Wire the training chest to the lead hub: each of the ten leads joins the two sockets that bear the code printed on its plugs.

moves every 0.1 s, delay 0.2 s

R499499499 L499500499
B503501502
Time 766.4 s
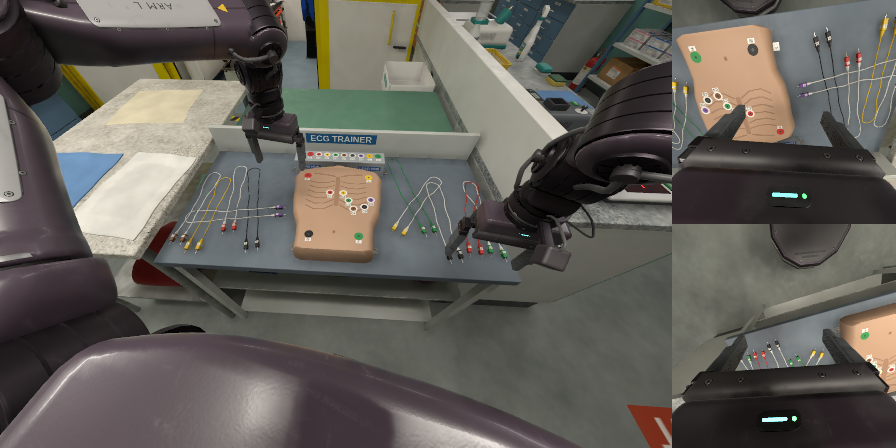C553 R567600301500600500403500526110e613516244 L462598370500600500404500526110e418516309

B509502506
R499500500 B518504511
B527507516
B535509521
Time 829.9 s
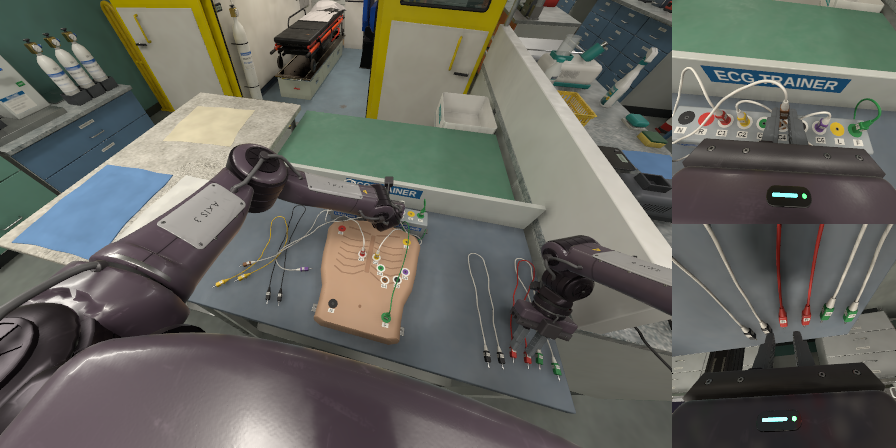C553 R619672271479582447593500463026e617565256 L542652387521557579597500474012e462567321

R498507498 L499508499
R497515497500499500500 L500515499
R498516498 L500514499
R499512499 L499510499
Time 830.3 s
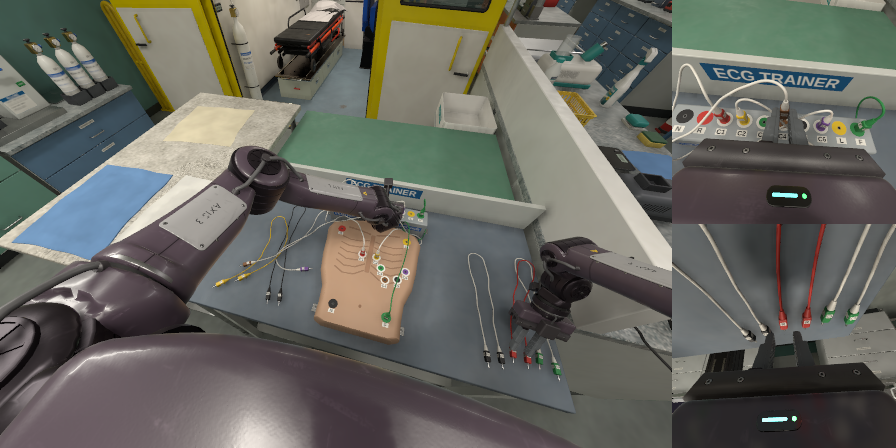C553 R619676270479582446593500463026e616567257 L542655387521557579597500474012e463569321

R498508499 L498510498
R498505499500500500474 L498511499
L498511499
L498512499
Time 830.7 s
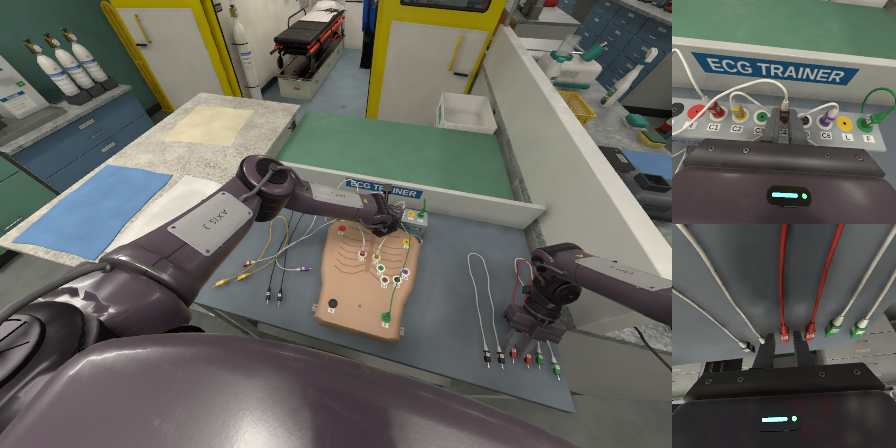C553 R619680270479582446593500463026e614570259 L542659387521557580597500474012e465572320

L498513499
L498512499
hold
hold
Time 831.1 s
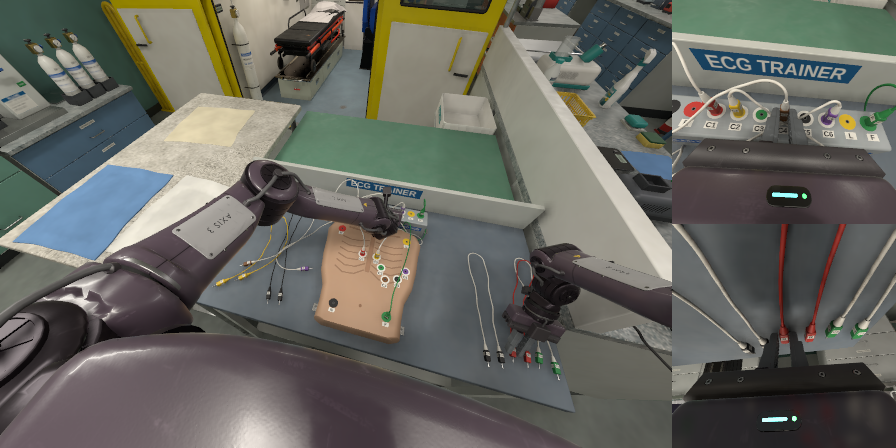C553 R619680271479582446593500463012e614571260 L543661388521555581597500475012e466574320

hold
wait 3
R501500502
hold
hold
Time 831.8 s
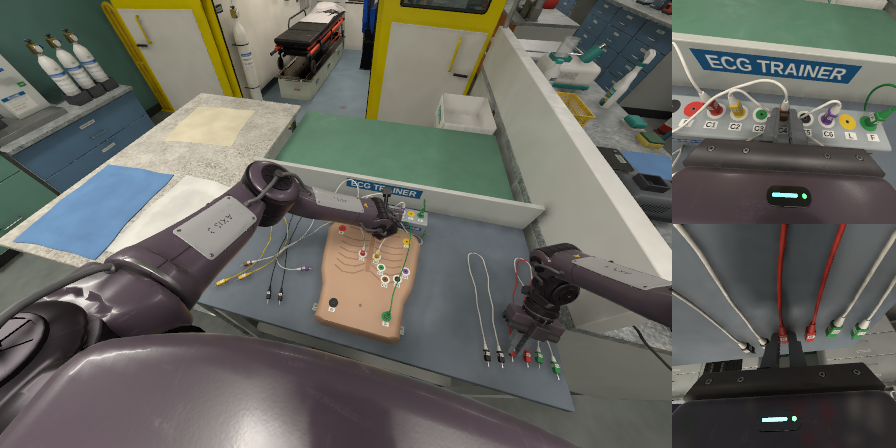C553 R619680271479582446593500463011e614571261 L543661388521555581597500475012e466574320

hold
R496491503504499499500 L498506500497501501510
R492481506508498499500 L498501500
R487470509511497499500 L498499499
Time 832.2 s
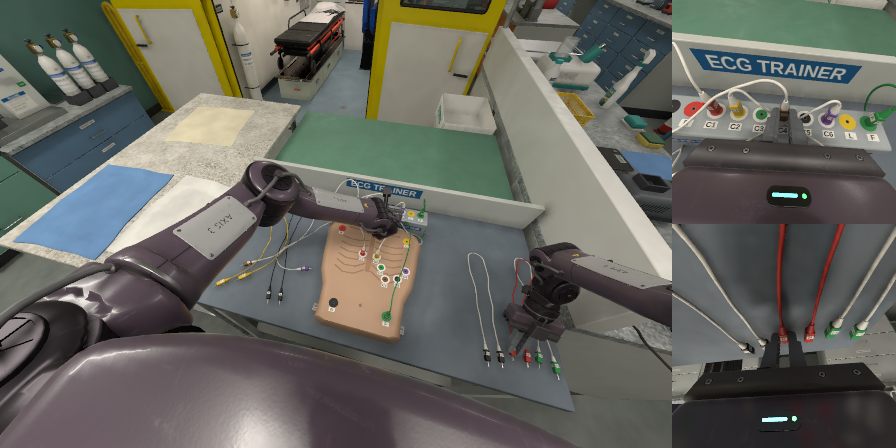C553 R619679272480583448593500464011e616569258 L543660388521556580597500474012e466573320

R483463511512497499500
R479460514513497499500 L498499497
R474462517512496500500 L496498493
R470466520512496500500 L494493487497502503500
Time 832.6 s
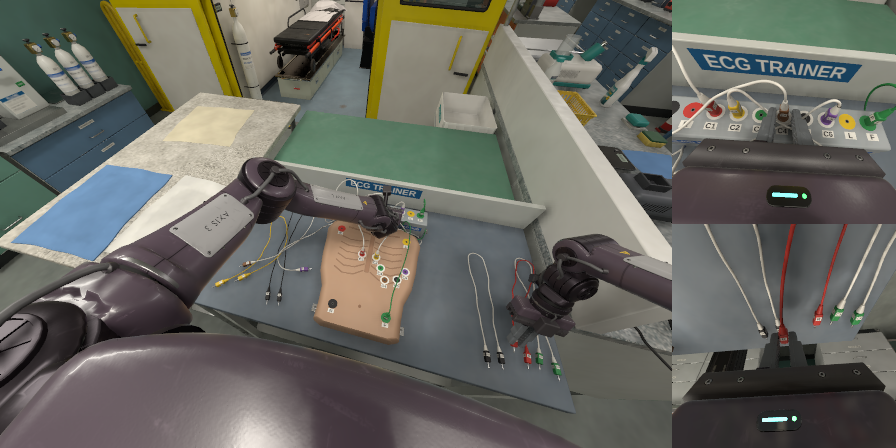C553 R612664276484592464595505469012e623557242 L542660387521557579597500474022e464572319

R468470523512497499500 L492486483493504506500
R465476525512497499500 L485477483491506508500e484475509
R463481527512496499500e499492505 L476471483489507510500
R463483528513496499500 L469469485489507510500
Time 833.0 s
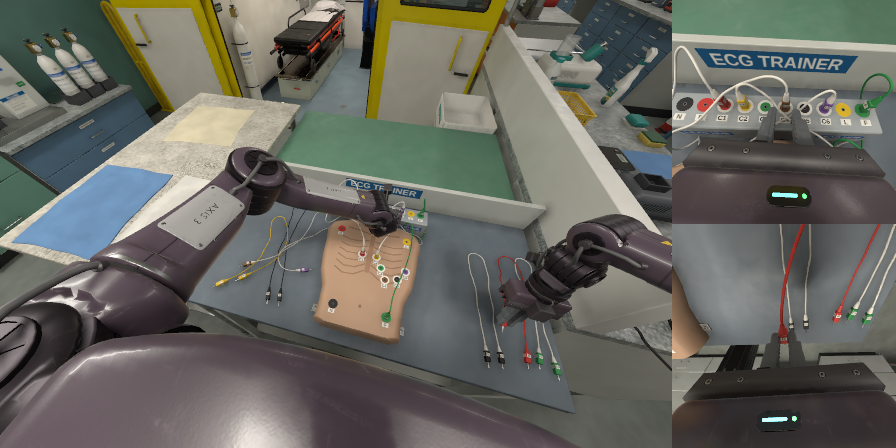C553 R599651287487597481597508475011e625553236 L538654380521565573595505468022e458565323

R462483528513497499500 L464472487489506510504
R462484528512497499500 L459481486489506510500
R463485529512496499500 L456489485489507510500
R462486529513496499500 L454498485488507510500
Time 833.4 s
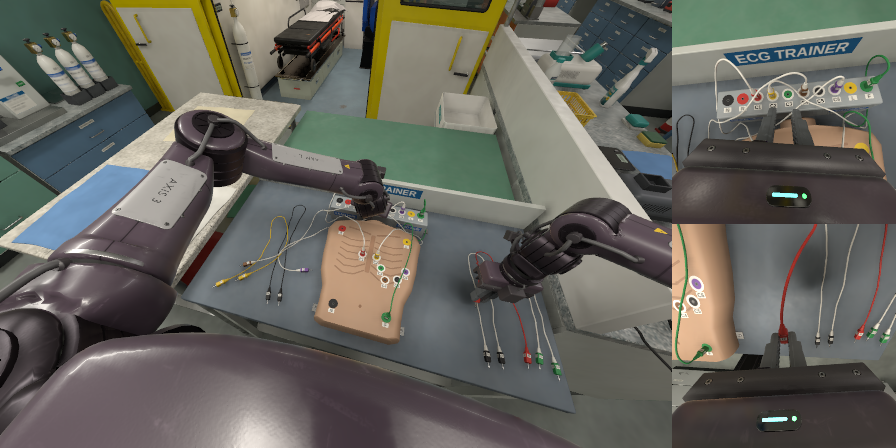C553 R583644300489599499598510483011e624551241 L524643374516579559589513457026e445553325

R462487528513497499500 L453503484488507510500
R462489529513497499500e491495523 L454506484489507510500
R461490530513496499500 L454507484489506510500
R461491529512496499500 L454509484489506511500
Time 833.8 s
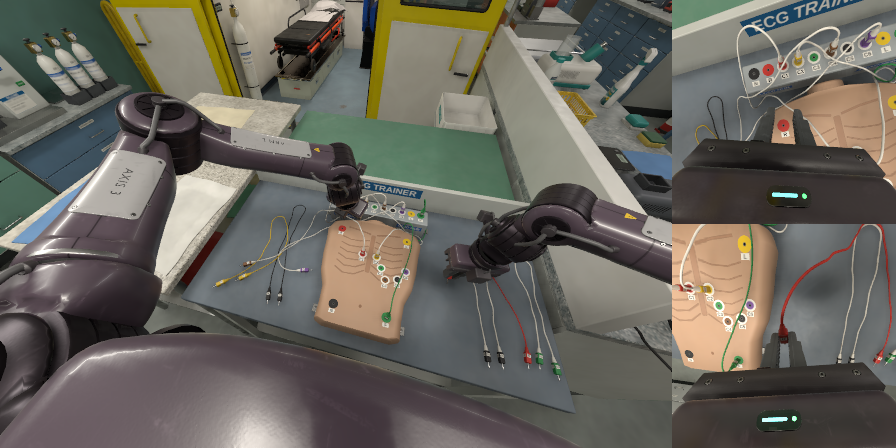C553 R567638313491598517599511490011e621550250 L504644367509590543582518445026e431548324

R461493529512497499500 L455509485489507510500
R462496529513497499500 L455508485489507510500
R461497530513496499500 L454508484489507510500
R461497530513496499500e479503527 L455507484489506510500e489496496
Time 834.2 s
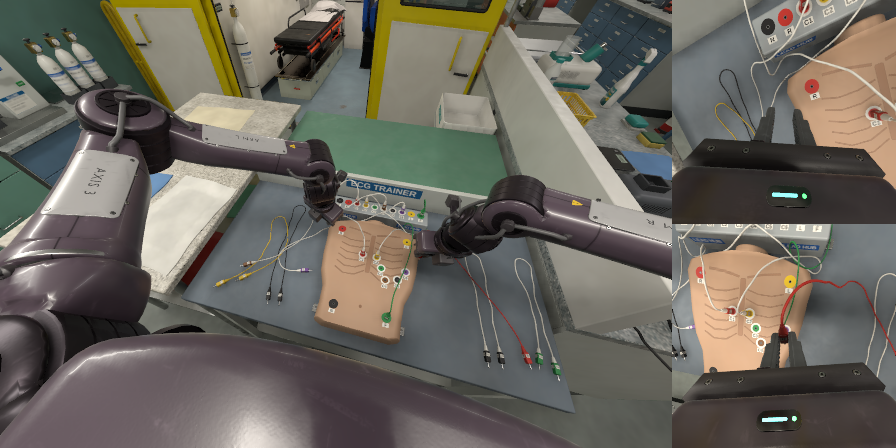C553 R550636327491593535599511498011e614550262 L484648361498596527572520434026e423547322

R461499529513496499500e477504527 L455508484489506510500e492496497
R461500530513497499500e476507526 L455508484490507510500e491498496
R461501530513497499500e475509524 L455509484490507510500e494501497
R461501529513496499500e474509522 L455511485489506510500e495502498
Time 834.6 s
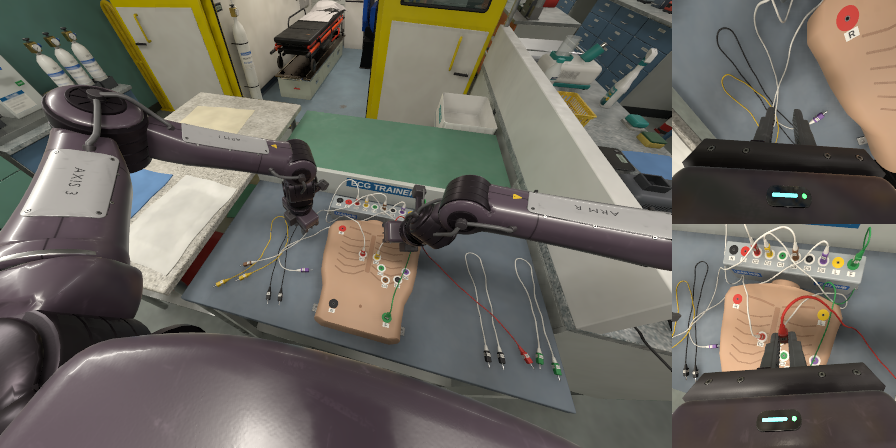C553 R533635341490585552599509505011e604552275 L464651354485598512562519424026e417545320

R461501529513496499500e472509521 L456514485489506510500e498504500
R462502529513497499500 L457516485489507510500
R462504529513497499500 L458518485489507510500
R466513526513496499500 L459521485490507510500
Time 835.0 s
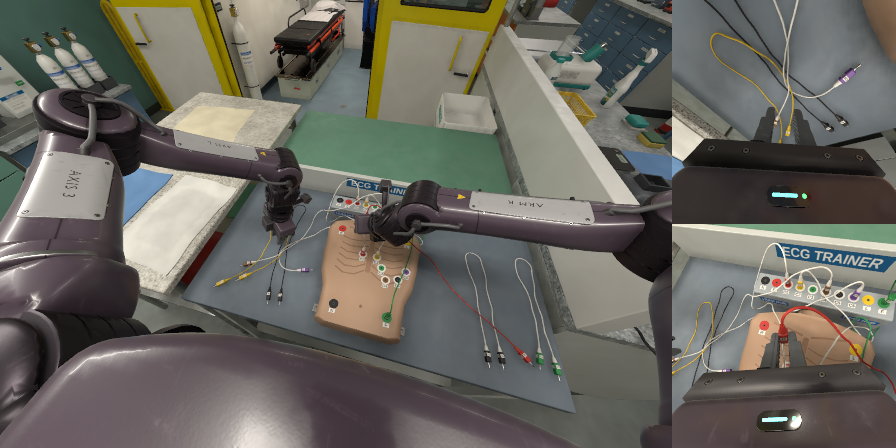C553 R516636354488574567599506512011e592556284 L445657348471596498551514415026e415546319

R472523521512496499500 L461522486490507510500
R484528513511497499500 L465521487489506510500
R493528505509497499500 L469519488490506510500
R499522500505498500500 L477515491491506508500
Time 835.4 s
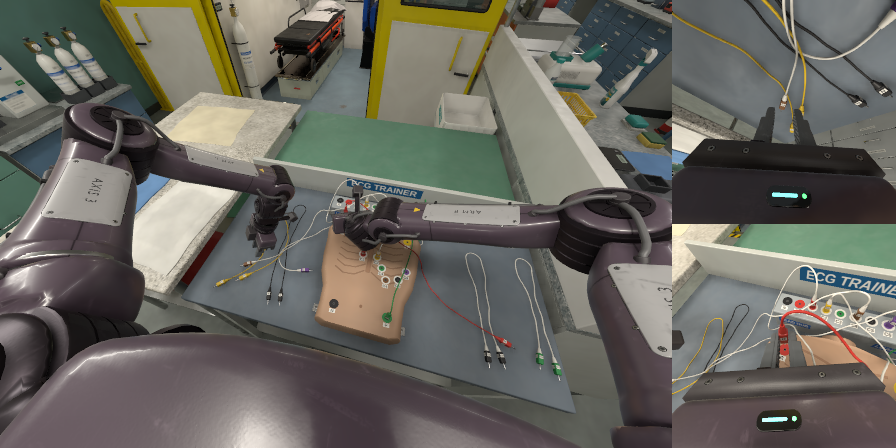C553 R504644364486561578599501517011e580562290 L428667342456589486540506409026e418553320

R500514499 L484511494493505506500
R501507499 L491505496496502504500
L497501498
hold
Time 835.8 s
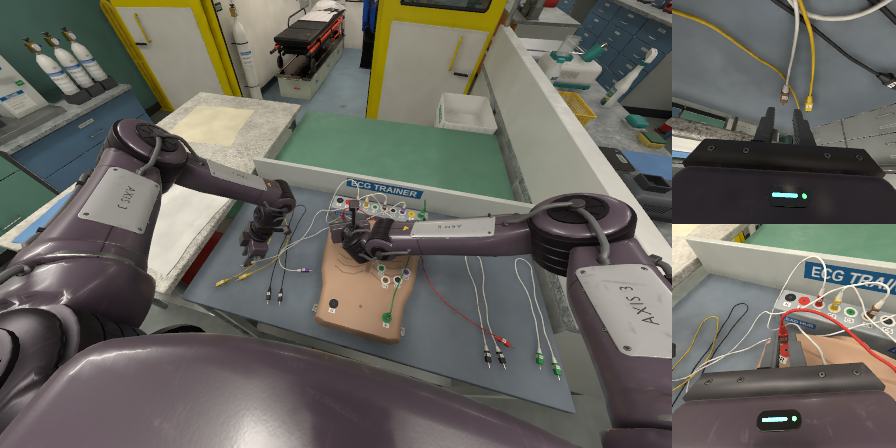C553 R504652364484557580598501519011e577565290 L420672339446582480534499406026e424558322

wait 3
R499500499 L500500499
R499500498 L501500499
hold
L500500499
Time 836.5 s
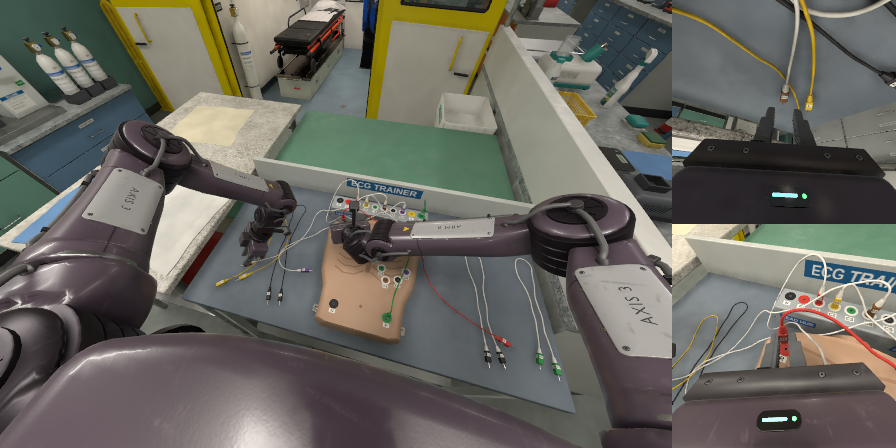C553 R504652364484558580598501519011e577565290 L421672339446582480534499406026e424558322

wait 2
R500508500 L499503500501501499495
R500515500 L499506500501502498500
R499515499 L499508500501502497500
R499510499 L499510501501501497500
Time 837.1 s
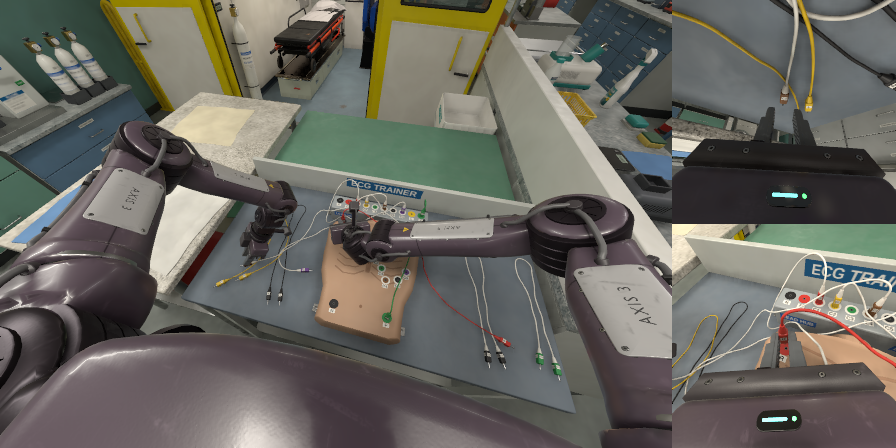C553 R504654364485558580598501519011e576567291 L421673339447583481533500406026e423559322

R500509499e493503502 L499511500e499511498
R500510499 L500511500e500512498
R500511499 L499509499e501512499
R500511499 L500506500501501500479e500509499
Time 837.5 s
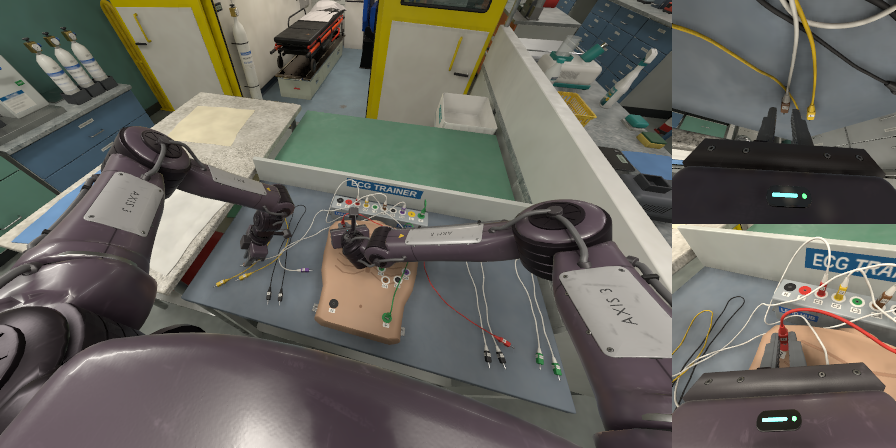C553 R504659364484557581598500519011e574568291 L421678340449584483532500405021e422562321

R500513499
R500513499499500499500 L500501500
R500511499
hold
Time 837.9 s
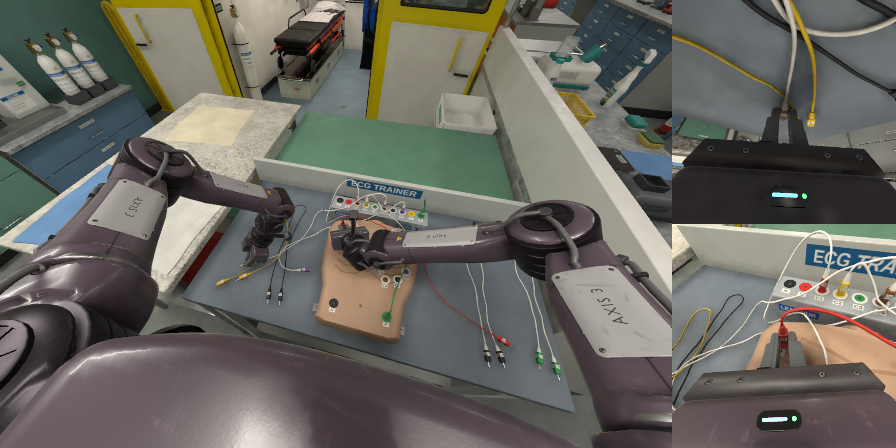C553 R504661365484556581598500519011e573569292 L421680340449584484531501405012e422564322

hold
R500505499499500500510 L503492499501499495500
R500501499 L507481498503499491500
R499499499 L511469498504499489500
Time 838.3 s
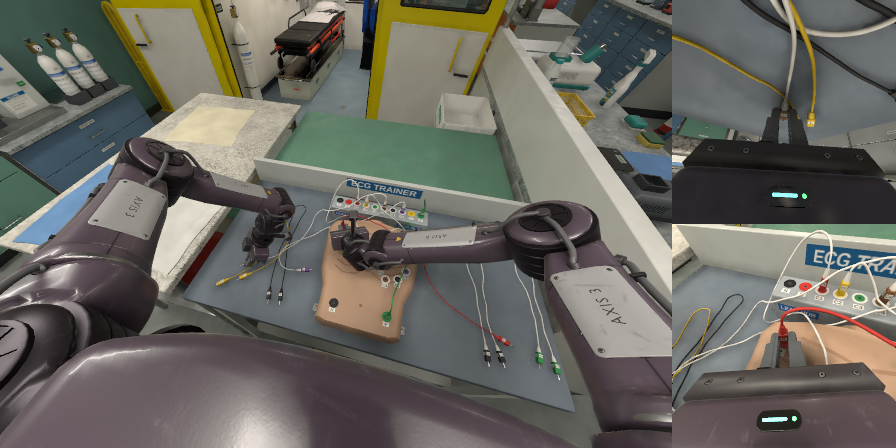C553 R504661365484557581598500519011e573569292 L422678340451586484531500405012e420563321

L516462497505499488500
R500499497 L521460499505499487500
R501498493499500499500 L526462501505499487500
R503493487496499497500 L531466504505499488500
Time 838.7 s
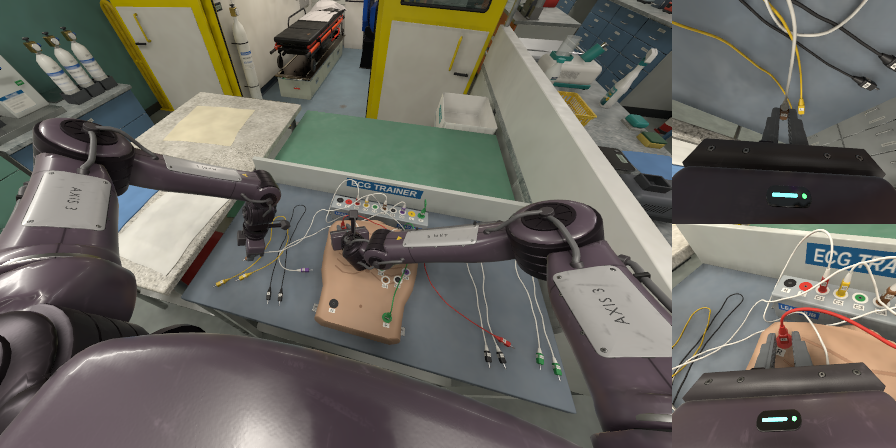C553 R504660364484557581598500519021e573569291 L429663339468594490532502405012e404551314

R506486481493497496500 L536470507505499488500
R513478478490496494500 L540475509505499487500
R520472478489495493500 L541479511505498487500e501494500
R526469477488495492500 L542481511505499487500e504494502
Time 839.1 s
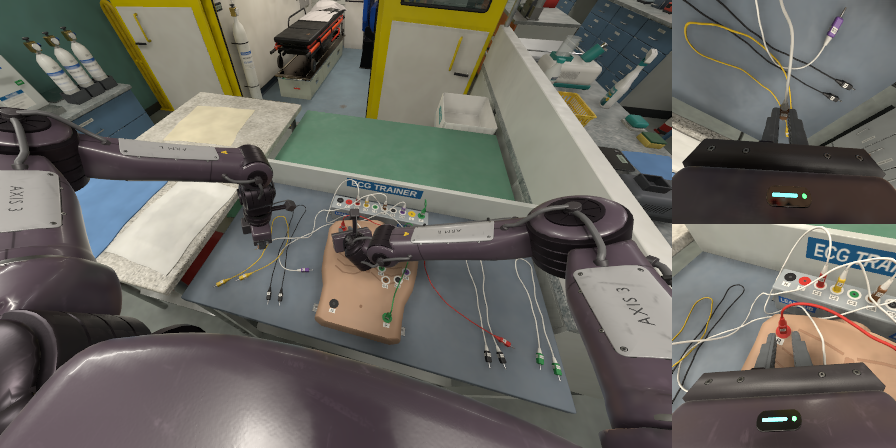C553 R507655357485566573597496523021e581564289 L445649342487599498534503406012e399546310

R532471475487495492497 L543482512505499487500e503496502
R537480473487495492500 L543483510505499487500e505498503
R540489471488495492500 L544483507506499487500
R541498470488495492500 L545485503506499487500
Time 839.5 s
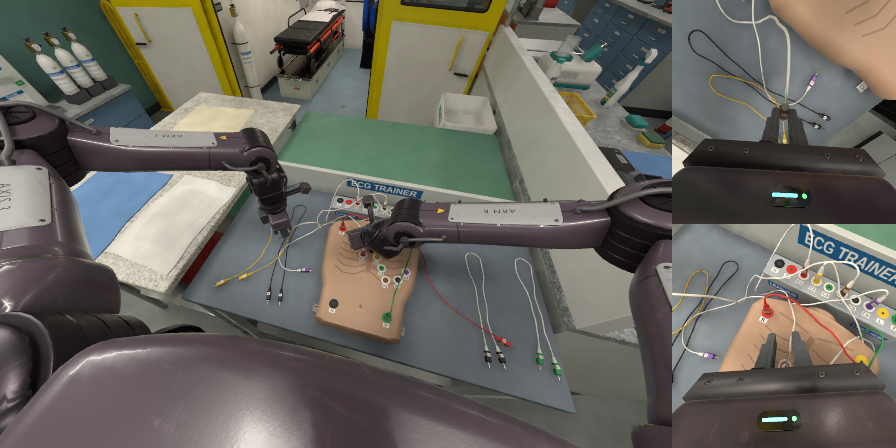C553 R521643346488580559594490532021e593552284 L464641347506600505537502407012e400544310

R542504469487495492500 L545488498505499487500
R542507469487495492500e518486483 L545491492505499487500
R541507470487495492500e516489484 L544493486506499487500
R541508470487494492500e514492485 L542496481506499486500
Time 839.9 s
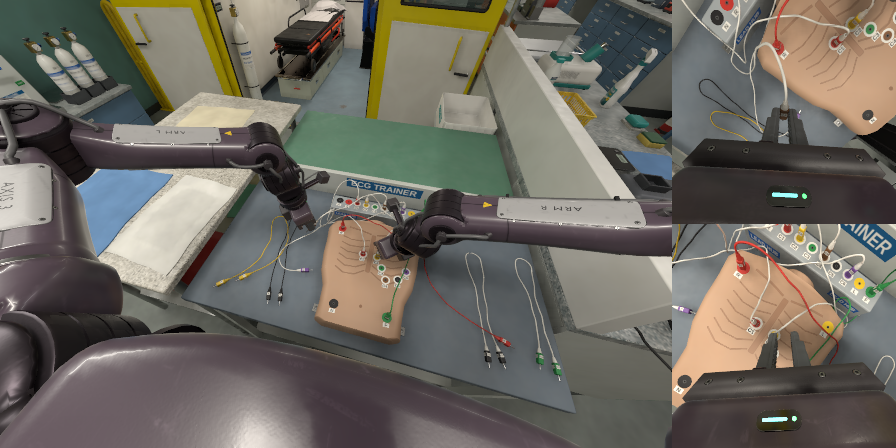C553 R539644332494590542590486542018e603545276 L484636347525596513539503408012e401545311

R541508470488494492500e513493485 L541499476505499486500
R541508470488495492500 L540500474505499487500
R540507470488495492500 L539500473505499487500
R540508470487495492500e512506486 L538502472505499487500e510513507
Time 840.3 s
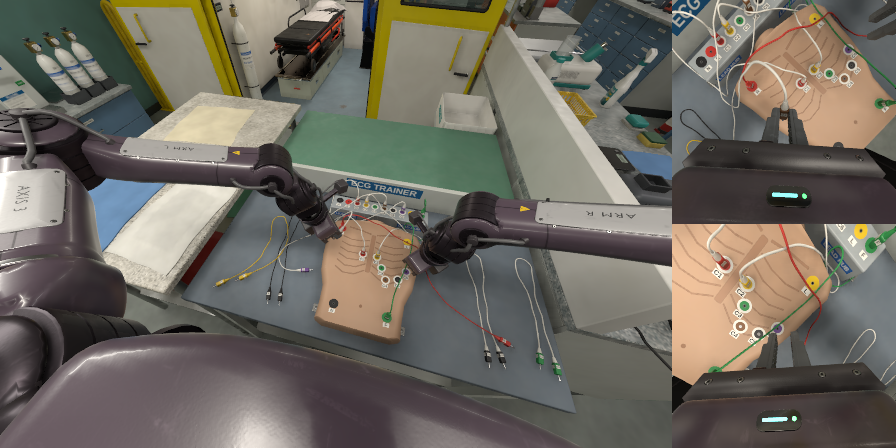C553 R558648319502597524584485552018e609542268 L503635337543588521541502409012e403549313

R540508470487495491500e511509487 L538502473506499487500e514514508
R541509470488495491500e508504489 L539502473506499487500e517518509
R540509470488495492500e506500491 L538504473505500487500e519523508
R540510471488495492500e504501494 L534513475505500487500e518530506
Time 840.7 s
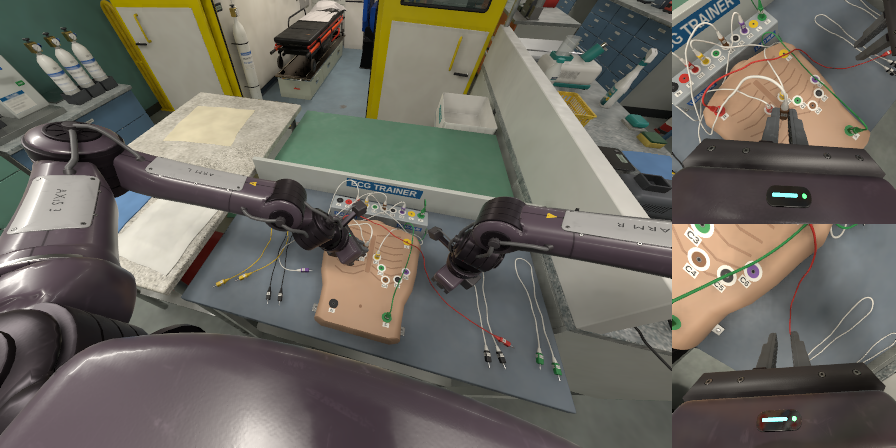C553 R576652306513599506578486561018e614544262 L521636325558576529543502410012e409556317

R539513471488495492500e502503497 L528523479505499487500e517535503
R538516471488495492500 L516528488505499488500
R537518472488495492500 L506529495505499491500
R536520473488495492500e499516504 L500522498503500495500
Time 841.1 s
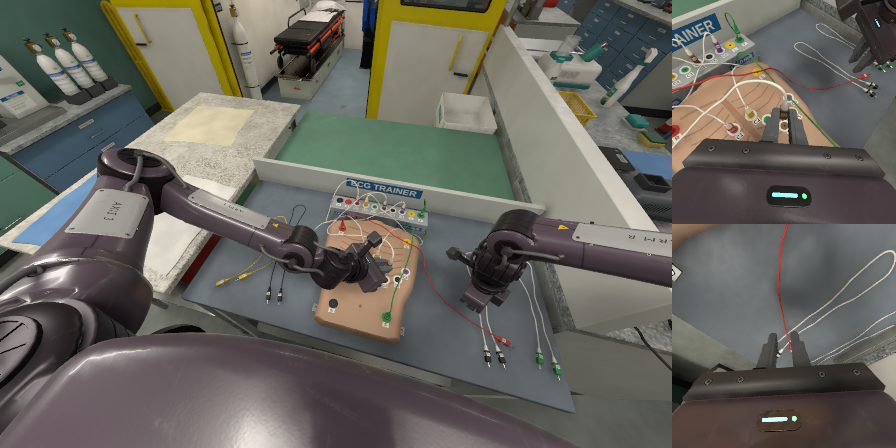C553 R594658293525596489571490570018e616545259 L534645317571562535544500410012e416570318

R535522474488495492500e499520504 L498514499
R532522476488495492500e496519508 L498507500
R527519479488495492500
R519514485490495493500
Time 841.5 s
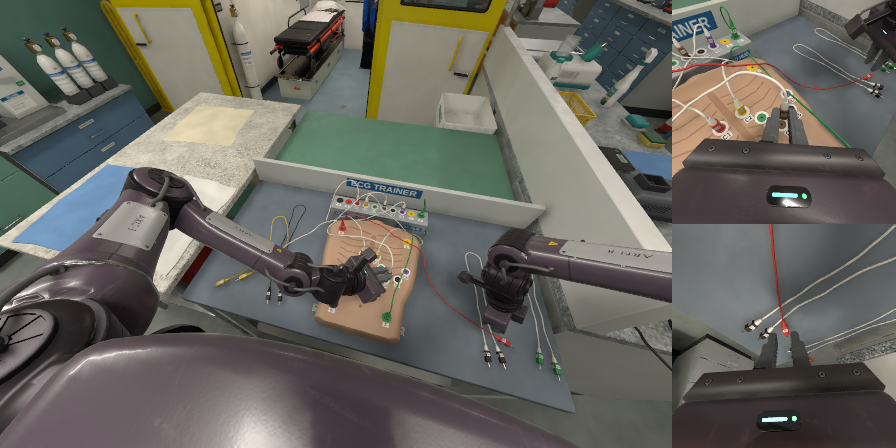C553 R610667282537589474564496576018e615552261 L534651316573558536544500410012e418575317

R512509490492496494500 L498500499
R506504495
hold
R499499499
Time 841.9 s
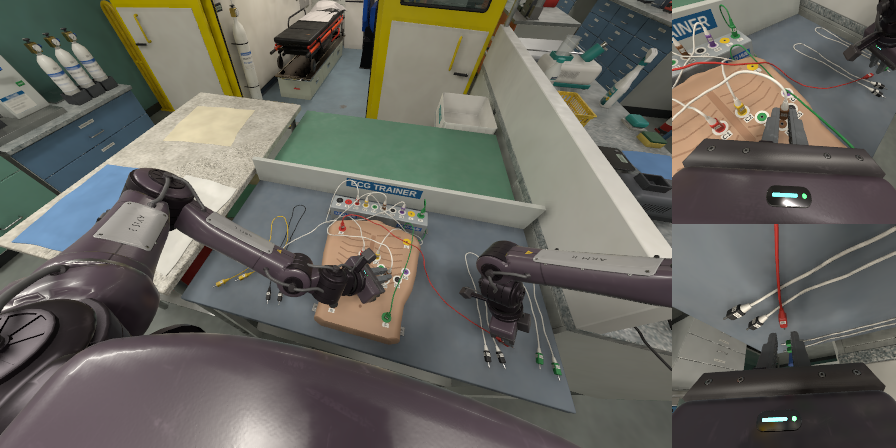C553 R616672277546582466560500580018e612557266 L534652316573558536544500410012e418576317

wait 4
R498499499
L498499500
hold
hold
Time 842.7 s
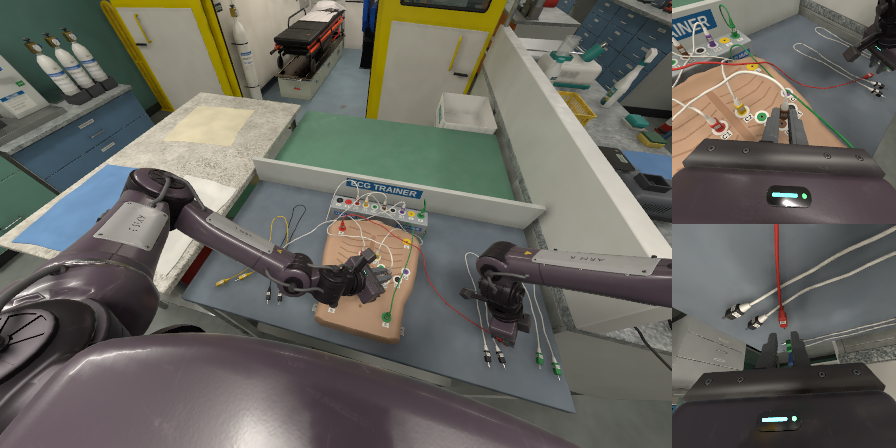C553 R616672277546582466560500580018e612557266 L534652316573558536544500410012e418575317

hold
R499502499500500501503 L500507499
R499505500501499502500 L500514500
R500508500502499502500 L499514500
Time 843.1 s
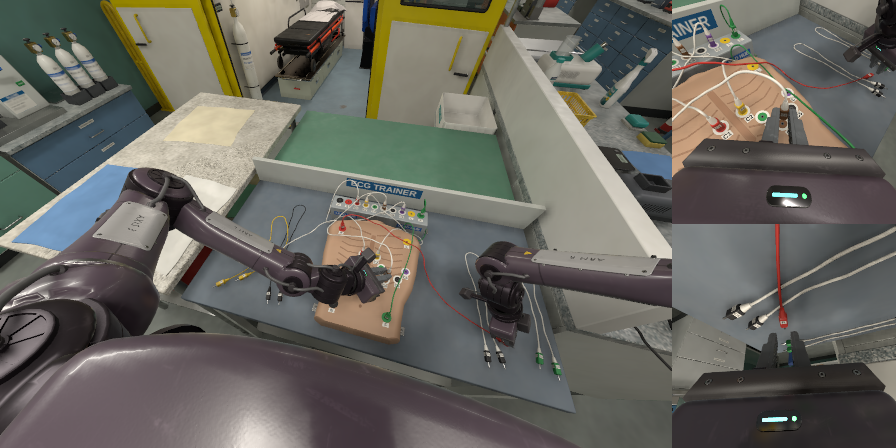C553 R616673277545583466560500580018e612557266 L534653317573558536544500410012e418576317

R500510499502499502500e503508495 L499510499
R499511499e503512494 L499509499
R498511499e500512498 L499511500
R499509500 L499513500
